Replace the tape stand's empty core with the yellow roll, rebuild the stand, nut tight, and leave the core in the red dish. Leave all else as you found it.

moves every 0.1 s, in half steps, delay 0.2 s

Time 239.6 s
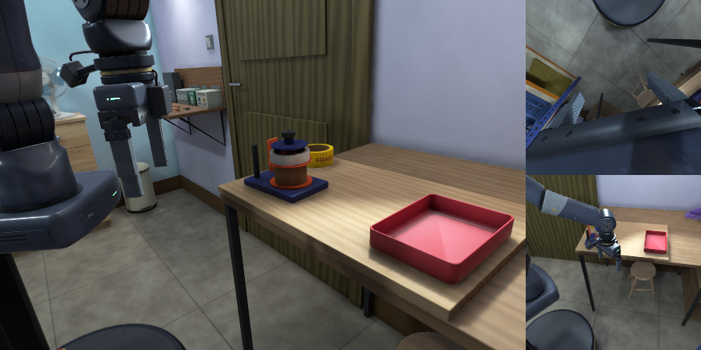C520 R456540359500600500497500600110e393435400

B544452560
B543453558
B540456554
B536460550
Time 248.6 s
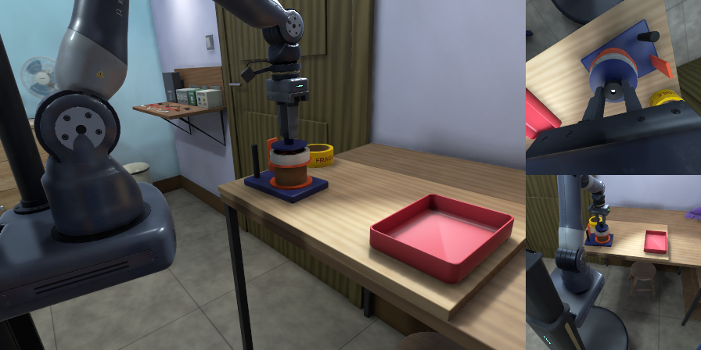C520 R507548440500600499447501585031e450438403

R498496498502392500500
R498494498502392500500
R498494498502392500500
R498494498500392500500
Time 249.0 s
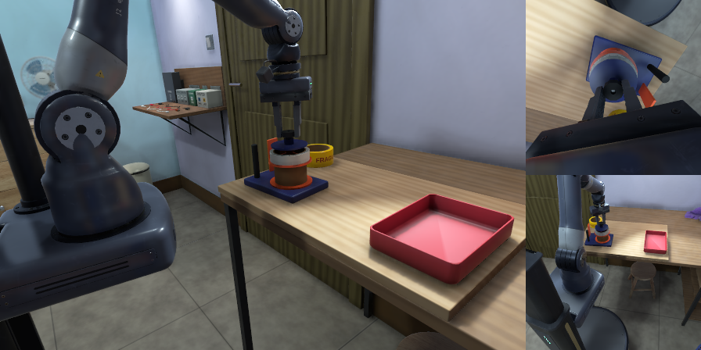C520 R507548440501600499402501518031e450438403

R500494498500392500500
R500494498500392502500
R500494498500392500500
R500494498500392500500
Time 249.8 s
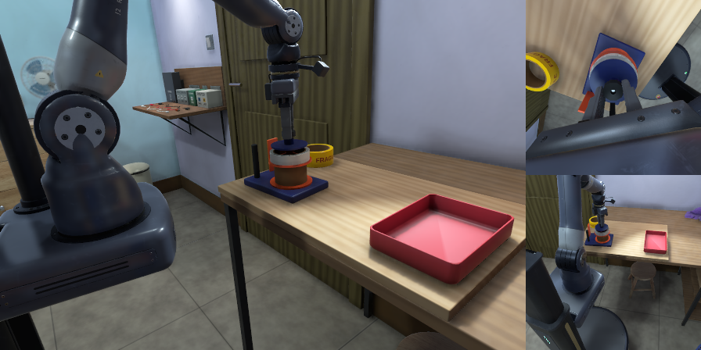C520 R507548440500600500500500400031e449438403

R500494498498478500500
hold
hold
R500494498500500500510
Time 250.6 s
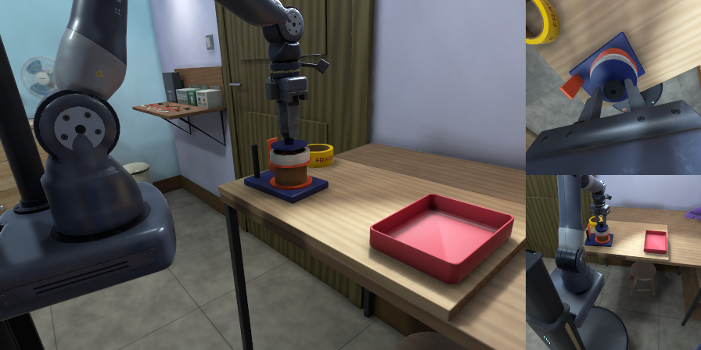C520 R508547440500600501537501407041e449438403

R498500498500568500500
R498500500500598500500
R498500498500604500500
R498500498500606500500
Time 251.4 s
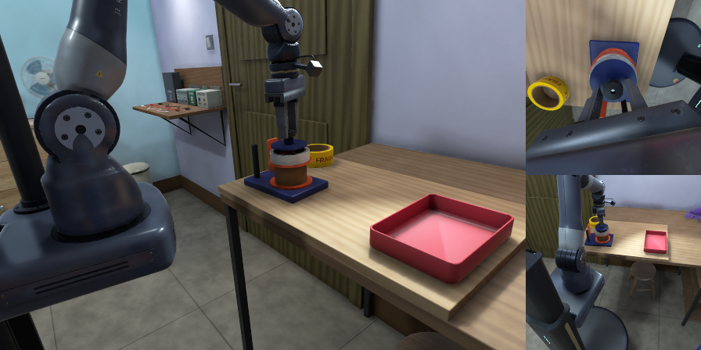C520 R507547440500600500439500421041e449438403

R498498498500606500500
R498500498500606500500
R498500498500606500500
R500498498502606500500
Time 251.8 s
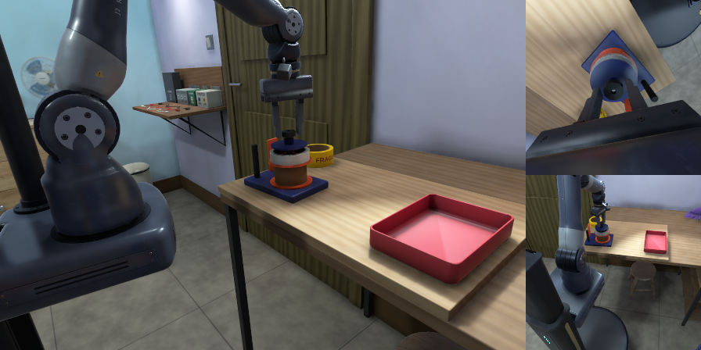C520 R507547440501600500401501490041e449438403

R500498500502606500500
R500500500500606502500
R498500500500604502500
R498500498500606500500
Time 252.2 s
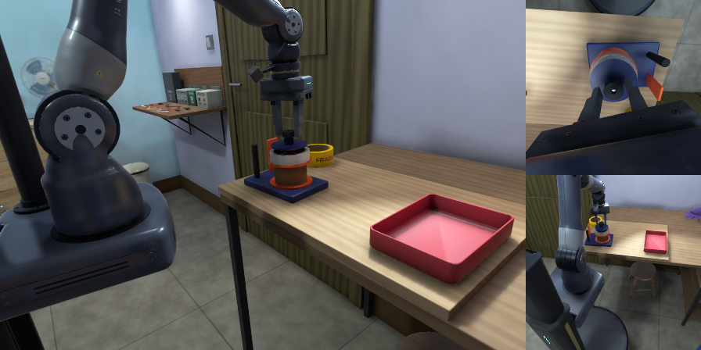C520 R507547440501600500424500565041e449438403

R498500498500606500500
R500500498500606500500
R500498498500606500500
R498498498500606500500
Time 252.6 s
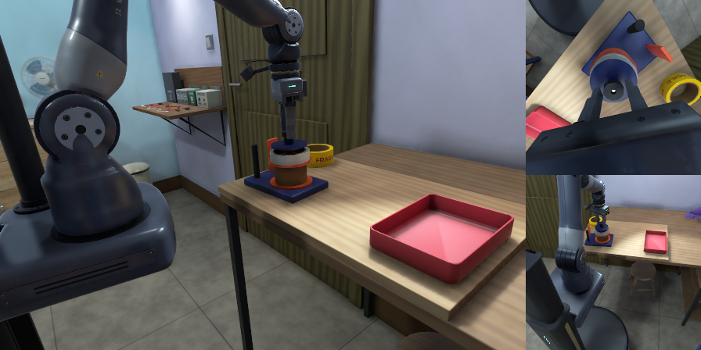C520 R507547440500600500494500600041e450438403

R498500500500608500500
R498500500500606500500
R500500498500606498500
R500498498500606498500
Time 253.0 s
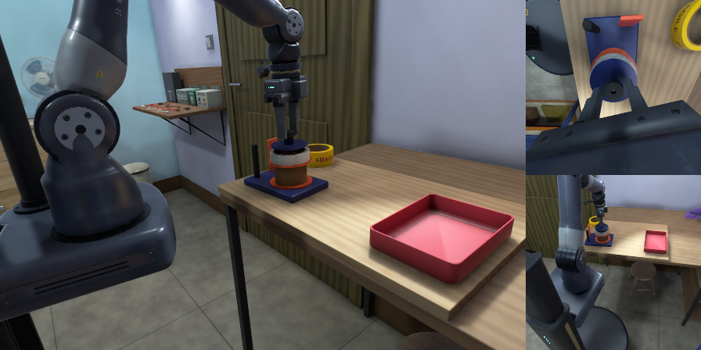C520 R507548440500600500568501573041e450438403

R498498498502606500500
R500500500502604500500
R500500498500606500500
R500500498500582500500
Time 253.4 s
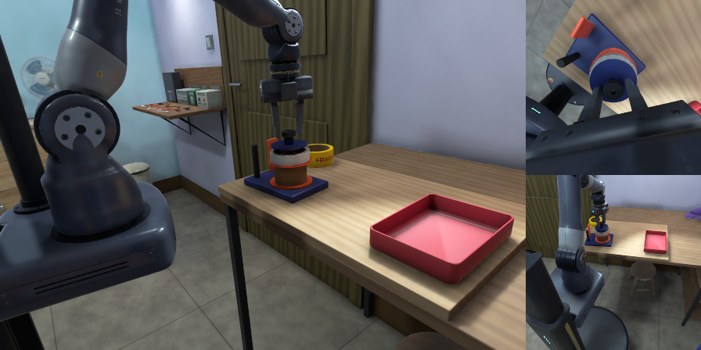C520 R507547440500600500600500502041e449438403

R498498498500538500500
R498498500500510500500
hold
R500500498500500500460
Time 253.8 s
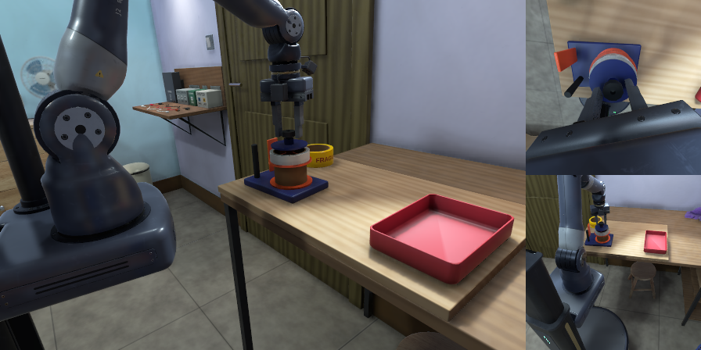C520 R507548440500600500585500447041e450438403

hold
hold
hold
hold
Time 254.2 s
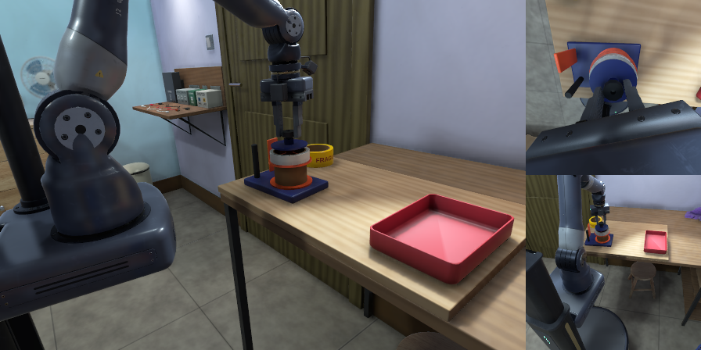C520 R507548440500600500584500446032e450438403

hold
R500498498500476500500
R500498498500432498500
R500498498500404498500
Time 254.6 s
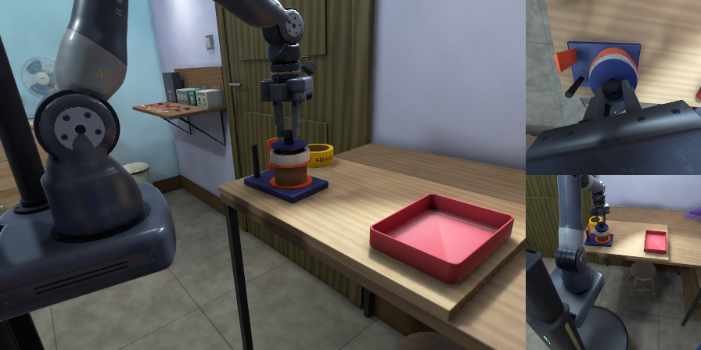C520 R507548440500600500586500449030e450438403

R500498500500396498500
R500498500500394498500
R500498500500394498500
R498496498500394500500
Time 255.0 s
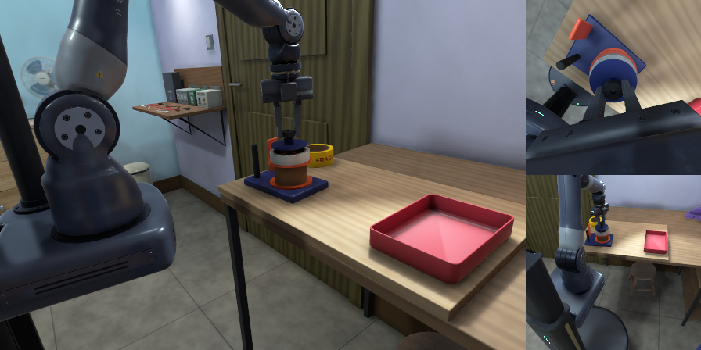C520 R507548440500600500598500517030e450438403

R498496498500394500500
R498496498500394500500
R498496498500394500500
R498496498500394500500
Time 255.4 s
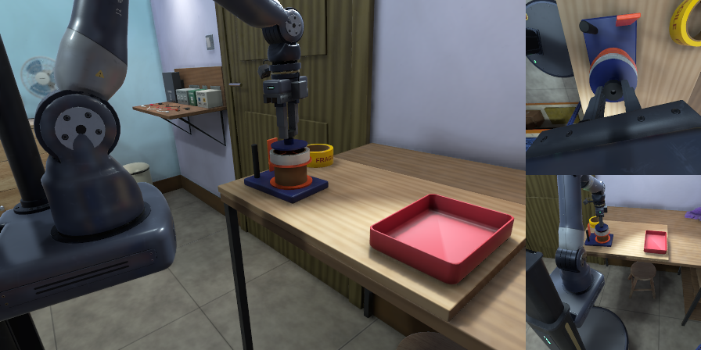C520 R507548440500600500556500583030e450438403

R498496498500392500500
R498496498500394500500
R498496498500396500500
R498496498500394500500
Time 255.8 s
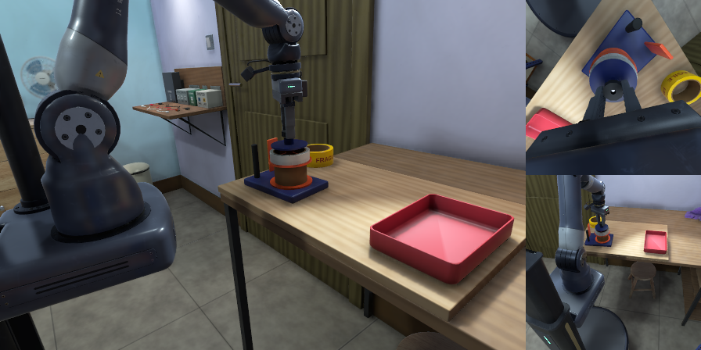C520 R507548440500600500478500597030e450438403

R498496498500392500500
R498494498500396500500
R498494498500394500500
R498494498500394500500
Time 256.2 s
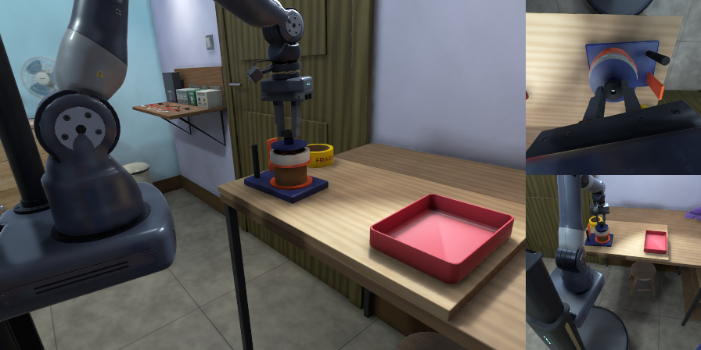C520 R507548440500600500414500552030e450438403

R498494498500394500500
R498494498500394500500
R498494498500392500500
R500494498500394498500
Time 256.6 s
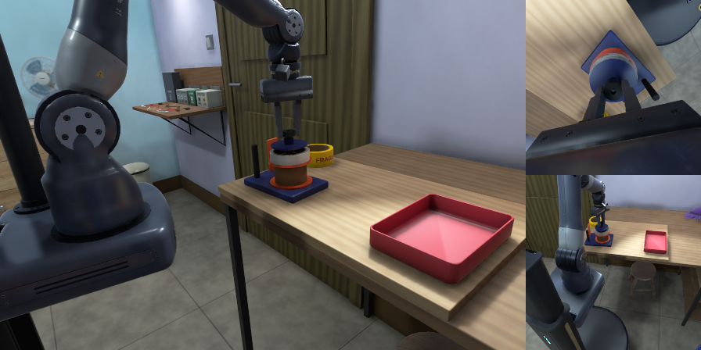C520 R507548440500600500403500474030e450438403

R500494498500394498500
R500494498500396500500
R500494498500394500500
R500492498500394500500
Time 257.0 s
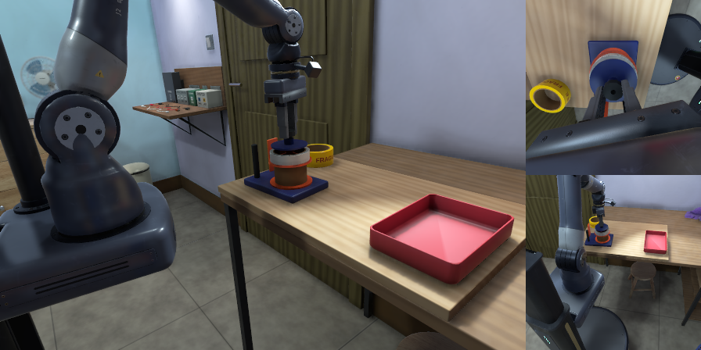C520 R507547440500600500452500412030e450438403

R500492498500394500500
R500492498500418500500
R500492498500460500500
hold
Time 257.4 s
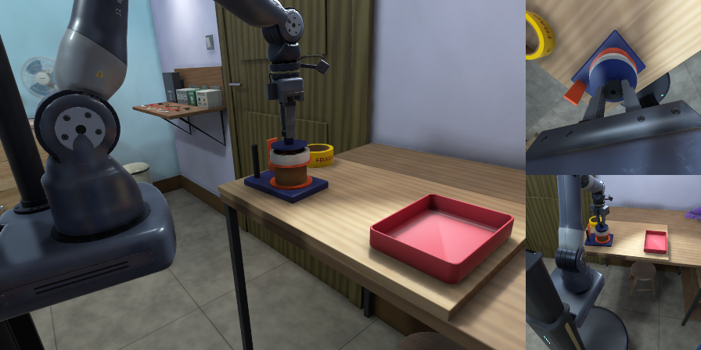C520 R507547440500600500528500404030e449438403

hold
R500492498502500500511
hold
hold
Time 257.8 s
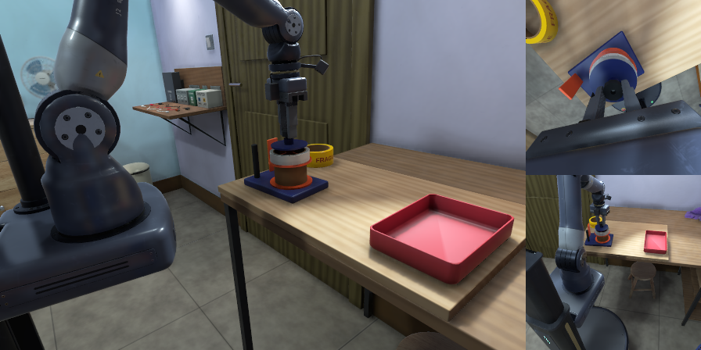C520 R507547440500600500538500407030e449438403

R497500497500502500500
R498502500500508500500
R498500500500546500500
R498500498500584500500
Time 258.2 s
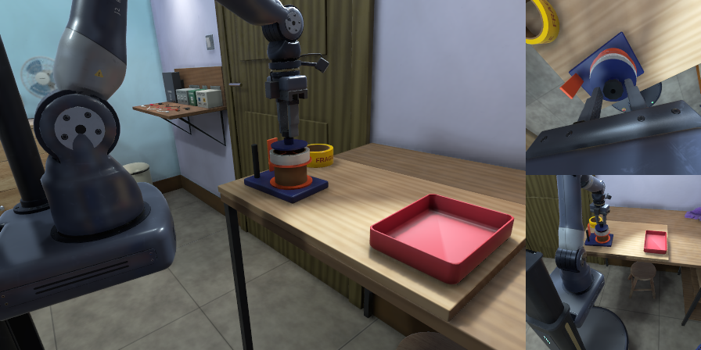C520 R507547440500600500537500407041e449438403

R498500498500602500500
R500500498500606500500
R500500498500606500500
R498500498502606500500
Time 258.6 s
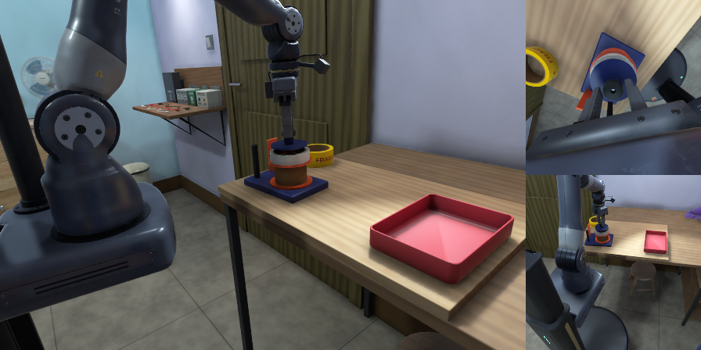C520 R507547440500600500475500403041e449438403

R498500500502608500500
R498498500500606500500
R500498498500606502500
R500500498500604500500
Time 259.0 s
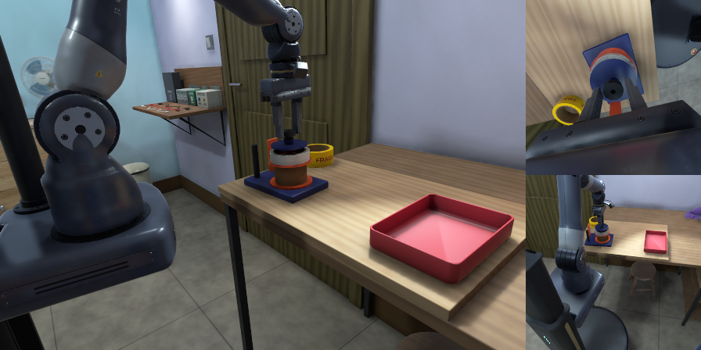C520 R507547440500600500412500452041e449438403

R500500498500606500500
R498500500500606500500
R498500498500606500500
R498500498502606500500
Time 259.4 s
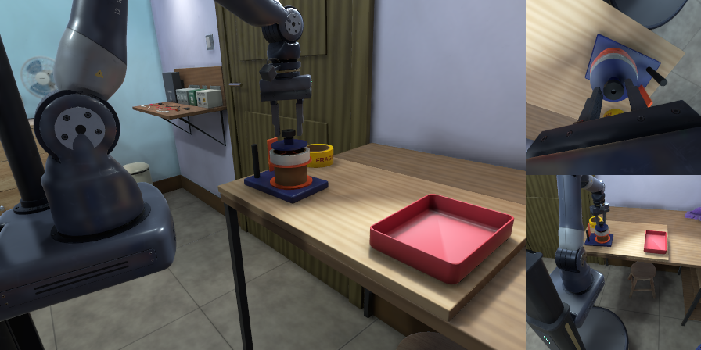C520 R507547440500600500408500539041e449438403

R500498498502604500500
R500498500500606500500
R498500500500606500500
R498500498500606500500
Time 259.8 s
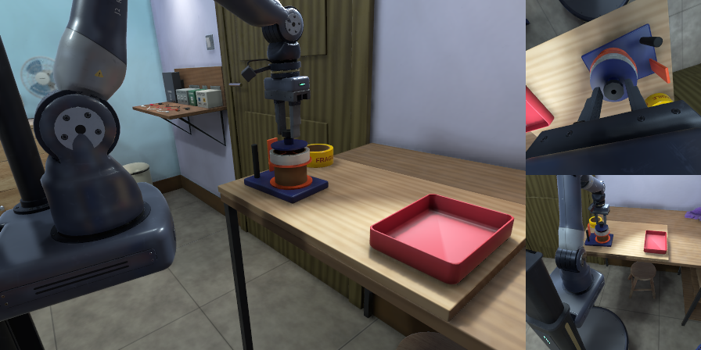C520 R507547440500600500465500594041e449438403

R500498498500606500500
R500498498502604500500
R498500500502604500500
R498500498500608500500
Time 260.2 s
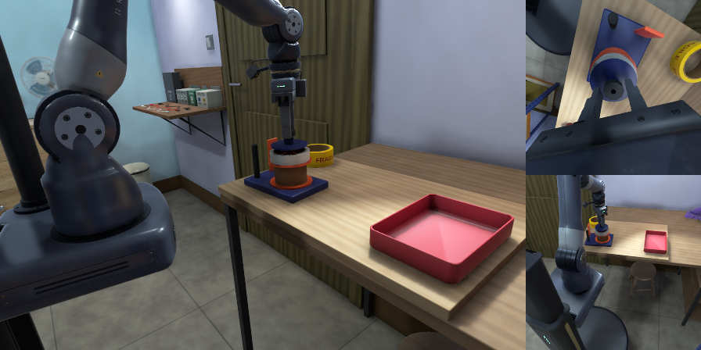C520 R508547440500600500534500594041e449438403

R500500498500606500500
R500500500500604500500
R498500500500606500500
R498498498500606500500
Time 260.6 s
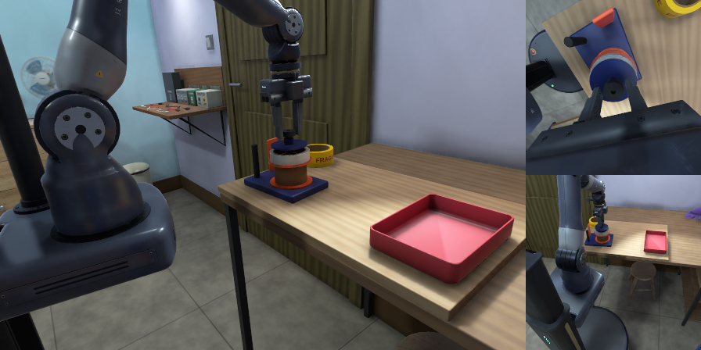C520 R507547440500600500595500531041e450438403

R500498498500606500500
R500500498500600500500
R498500498500560500500
R498498498500522500500
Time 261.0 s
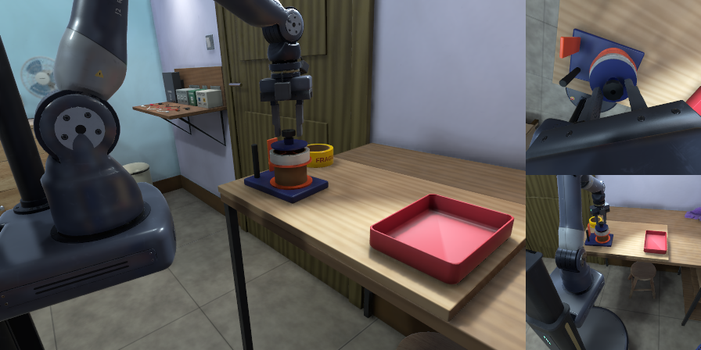C520 R508547440500600500589500455041e450438403

hold
R500500500500500500460
hold
hold
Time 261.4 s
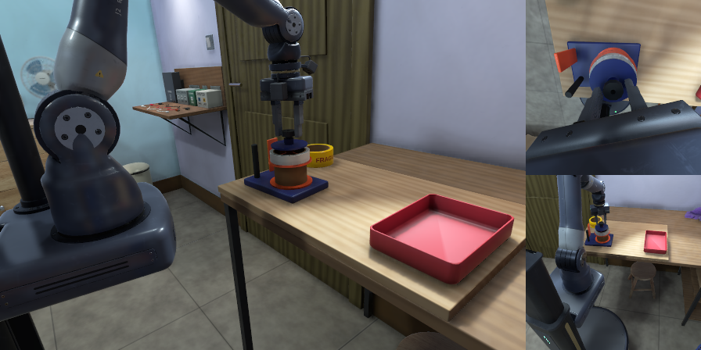C520 R507547440500600500584500446041e450438403

hold
R498498498502492498500
R498498498502454498500
R498498498500414500500
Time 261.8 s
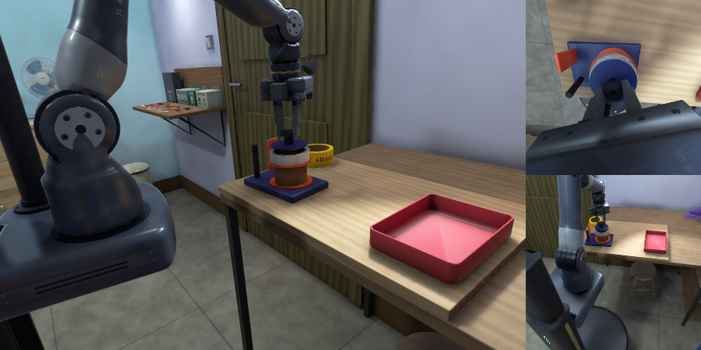C520 R507547440500600500585500447030e450438403

R498498498500398500500
R498498498500396500500
R498498498500394500500
R498498498500392500500
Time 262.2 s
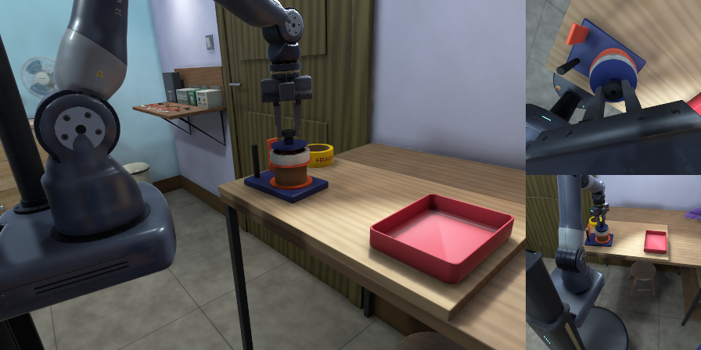C520 R507547440500600500599500517030e449438403

R500496498500394500500
R500496498500396500500
R500496498500394500500
R500496498500394498500
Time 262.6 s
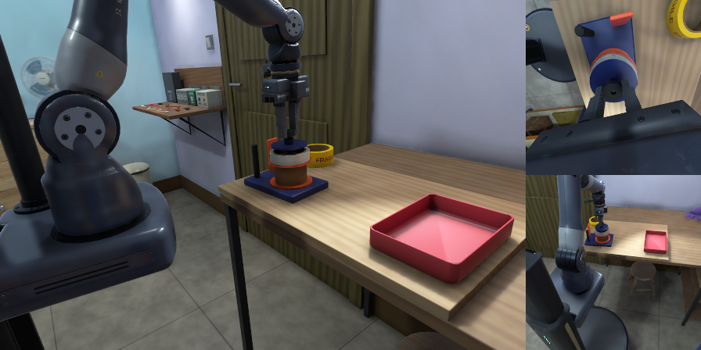C520 R507547440500600500564500577030e449438403

R500496498500394498500
R500496498500392500500
R500496498500394500500
R500496498500394498500
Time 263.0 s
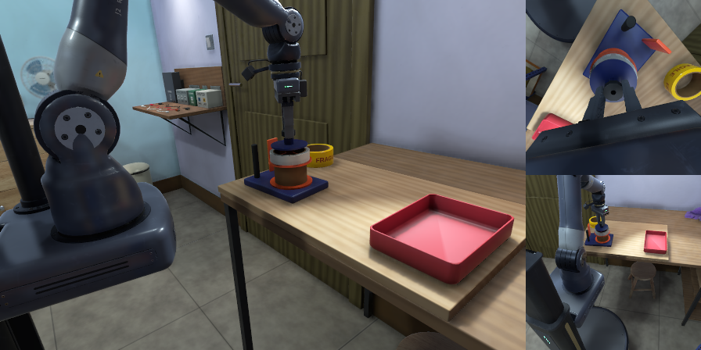C520 R507547440500600500488500599030e449438403

R500496498500394498500
R500496498500394500500
R500494498500394500500
R500494498500394498500
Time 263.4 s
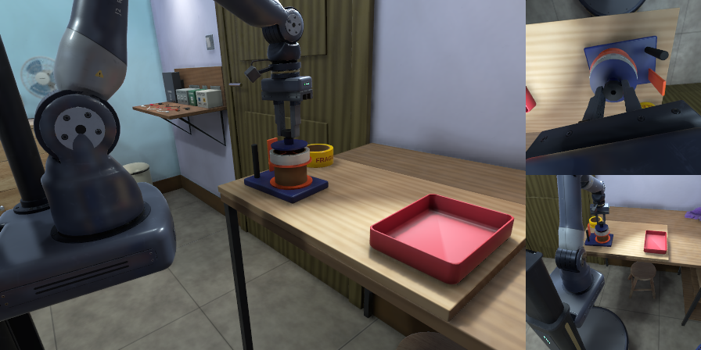C520 R507547440500600500420500560030e449438403

R500494498500392498500
R500494500500394500500
R498494500500394500500
R498494498502394498500
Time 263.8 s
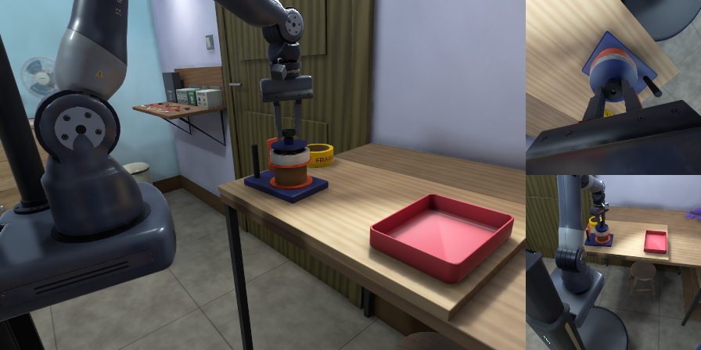C520 R507547440500600500401500484030e449438403

R498494498500394500500
R498494498500394500500
R498494498500394500500
R498494498500392500500
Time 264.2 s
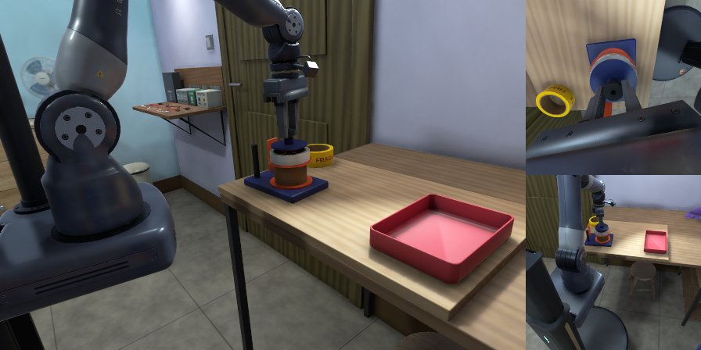C520 R507547440500600500443500418030e449438403

R498492498500394500500
R498492498500402500500
R498492498500438500500
R498492498500478500500
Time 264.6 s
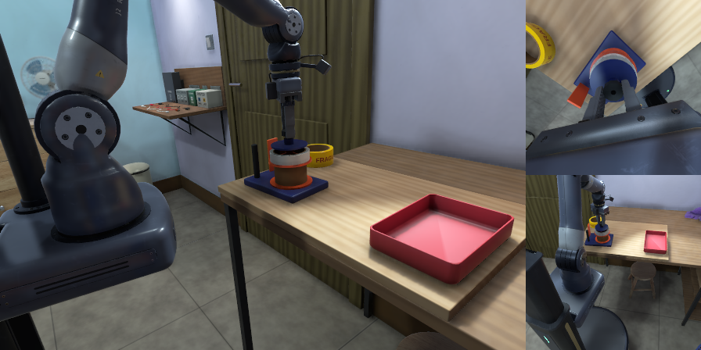C520 R507547440500600500519500402030e449438403

hold
hold
R498492498500500500511
hold
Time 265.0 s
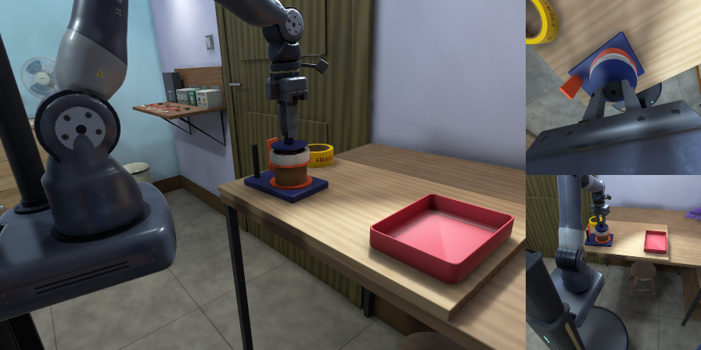C520 R507547440500600500537500407030e449438403

hold
hold
R498502498500508500500
R498502498500542500500
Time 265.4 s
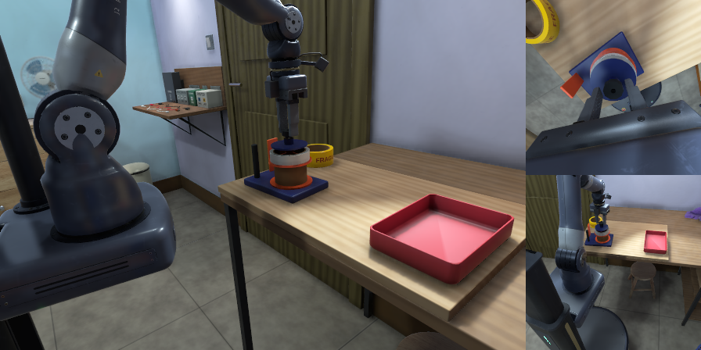C520 R507546440500600500537500407041e449438403

R498500500500578500500
R500500500500594500500
R500500498500598500500
R498500498502598500500
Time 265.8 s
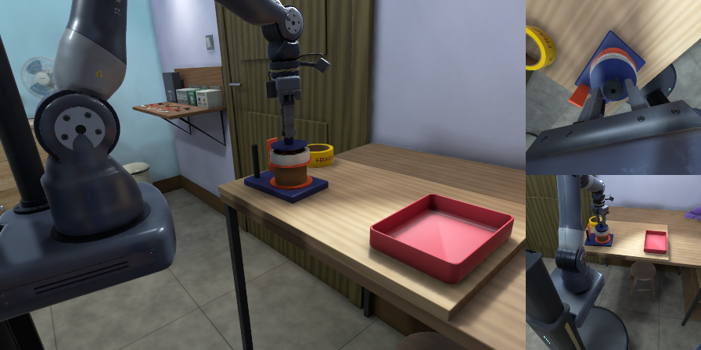C520 R507546440500600500498500400041e449438403

R498500498502600500500
R500500498500600500500
R500500498500598500500
R498498500500598500500
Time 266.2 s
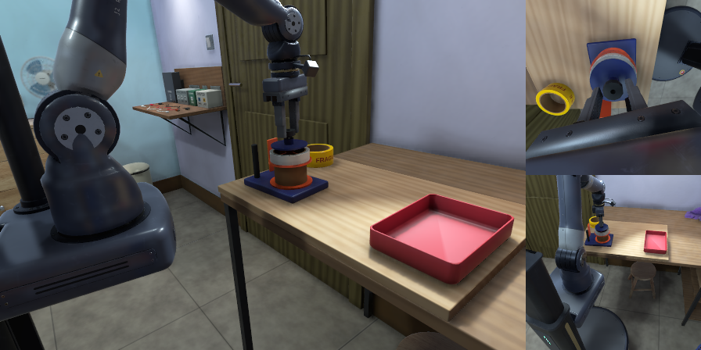C520 R507547440500600500423500436041e449438403

R498498500500598500500
R500500500500600500500
R500500498500598500500
R498500498502600500500
